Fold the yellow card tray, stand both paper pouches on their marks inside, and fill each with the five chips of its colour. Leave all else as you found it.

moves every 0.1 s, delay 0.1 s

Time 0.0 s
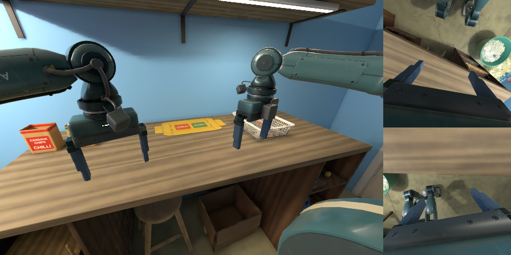C525 R541557341500600500586500550110e600512296 L453557312500600500414499449110e404513257 E470525

hold
E510506
E534521
E560538
E575548
E569544
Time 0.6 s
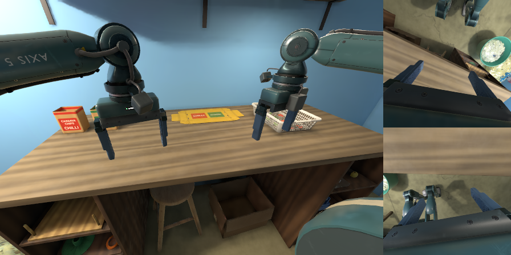C529 R554555335500600500592500540110e608510284 L463555316500600500409499459110e408511267 E476529

hold
hold
hold
hold
hold
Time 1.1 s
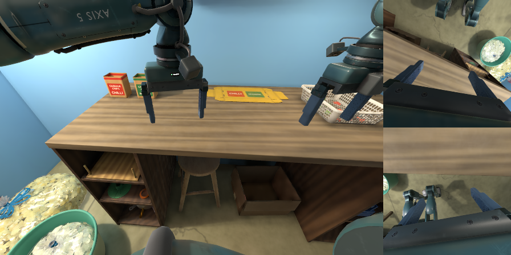C538 R578551320500600500598500517110e618506257 L486551322500600500402499481110e421507288 E490538

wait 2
R500499500 L500499500
R500493500e500493500 L500493500e500493500
R500485500e500485500 L500485500e500485500
R500478500e500479500 L500478500e500479500
R500477500e500478500 L500477500e500478500
R500479500e500478500 L500479500e500478500
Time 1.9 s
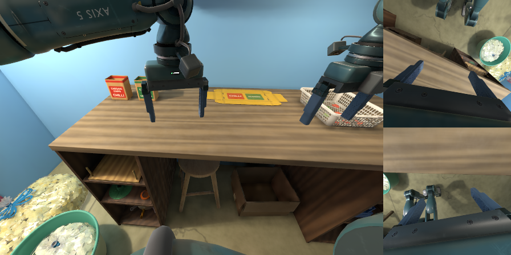C538 R578551320500600500599500517110e618506257 L486550322500600500402499481110e421507288 E490538

R500485500e501483500 L500485500e500483500
R500493500e501492500 L500493500
hold
hold
hold
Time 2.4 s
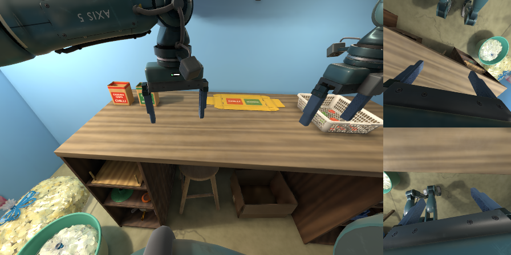C538 R578552320500600500599500517110e619506257 L486551322499600500402499481110e421507288 E490538

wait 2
R501500500
R502501500500500501500
R505502500500499502500e503504497
R508503499500499502500e504506495
R509504499501498502500e505509494
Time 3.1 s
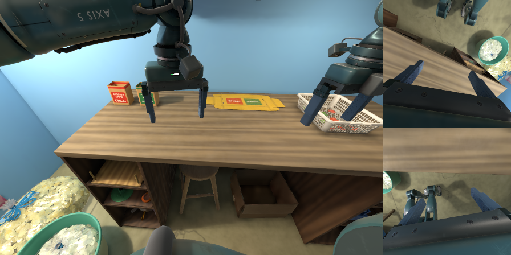C538 R579552319499600500598501518110e619507256 L486551322500600500402500481110e421507288 E490538

R510506499501498503500e507512493
R511508500501497505500e508515493
R511510500501496505500e508517493
R510512500501495505500e508520494
R509513500501493506500e507521496
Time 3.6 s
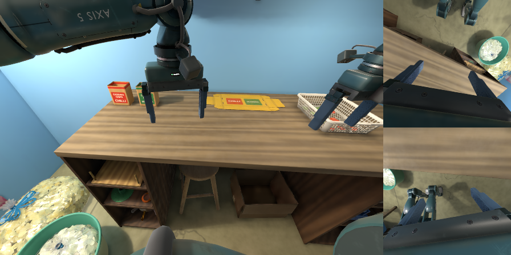C538 R584555319492600501597507522110e623515252 L486551322500600500402500481110e421507288 E490538

R507515501501491507500e507524498
R503518503501490507500e506526502
R499519505501489507500e505528505
R495519506502487507500e503528509
R490519507502485506500e502527512
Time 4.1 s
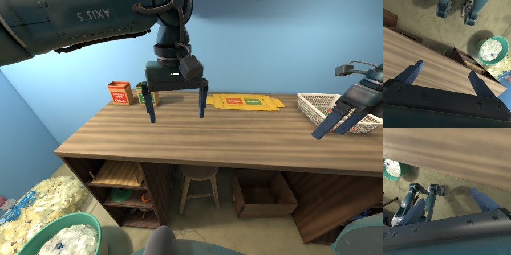C538 R588563320480598501591518537110e627528252 L486551322500600500402500481110e421507288 E490538

R485519509503483505500e500524516
R481517511503481505500e497523519
R479515513504480504500e495521523 Le500501500
R476513513504479503500e494517525
R473510514505478501500e491512528
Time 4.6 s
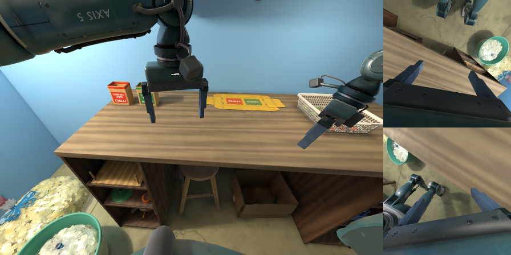C538 R579574325469595496570525567110e626541261 L486551322500600500402499481110e421507288 E490538

R472507513505478500500e490506529
R473504513505478498500e489501528
R475502513506478497500e488498527
R477500512506478496500e487495526
R479498510505480495500e487492524
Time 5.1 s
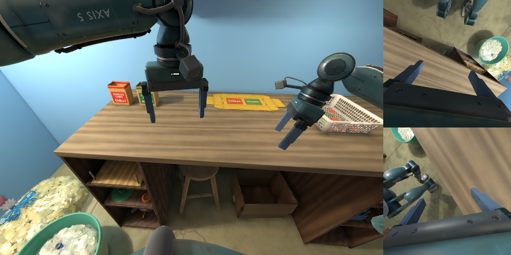C538 R564578333473596493536517592110e620544276 L486551322499600500402499481110e421507288 E490538

R481496510505481494500e487488522 Le500500500
R484495510506482493500e487486519 Le500500500
R487495509505484493500e488486516
R489494508504486493500e489484513
R492494507504488494500e490486511
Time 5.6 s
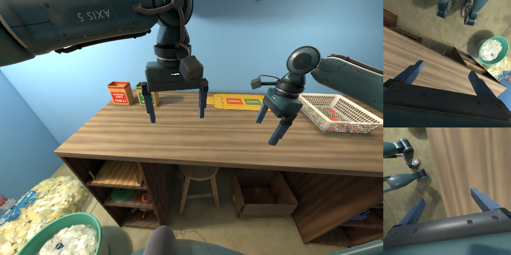C538 R555576338487599494503506600110e613538288 L486551322499600500402499481110e421507288 E490538

R494494506504490494500e492487508
R496495505503492495500e493487506
R497496504502494496500e494490505
R498496503502496497500e495493504
R499497502501497498500
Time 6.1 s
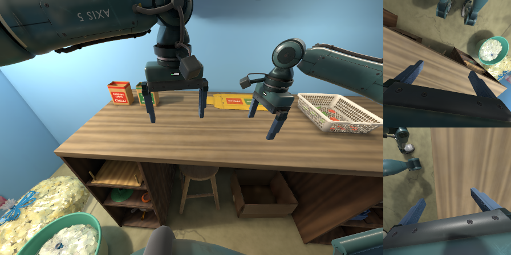C538 R552573341498600499485501599110e608531292 L486551322499600500402499481110e421507288 E490538

hold
hold
hold
hold
B501497498
B503492495
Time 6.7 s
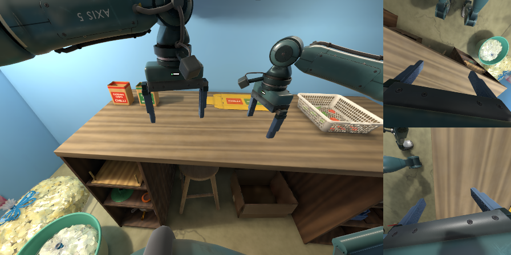C538 R551572342500600500482500598110e607530293 L486551322500600500402500481110e421507288 E490538

B505486492
B507481489
B508477486
B509474483
B511471481
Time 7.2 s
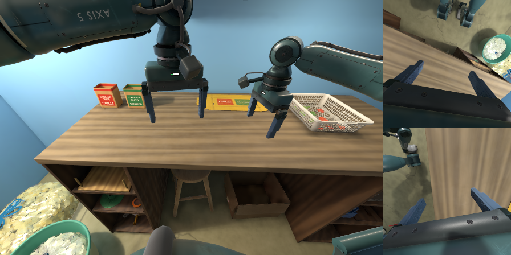C538 R551572342500600500482500598110e606530293 L486551322500600500402500481110e419507287 E490538

B512468480
B512465479
B512463478
B513463477
B513463476
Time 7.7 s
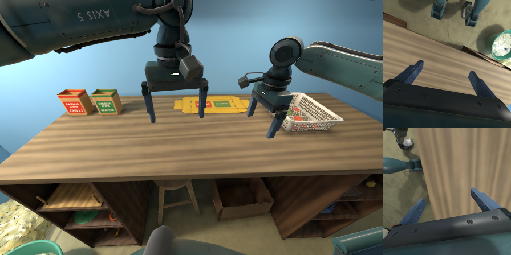C538 R551572342500600500482500598110e605530293 L486551322500600500402499481110e418507286 E490538

B513464477
B512465478
B512467480
B511469481
B510472483
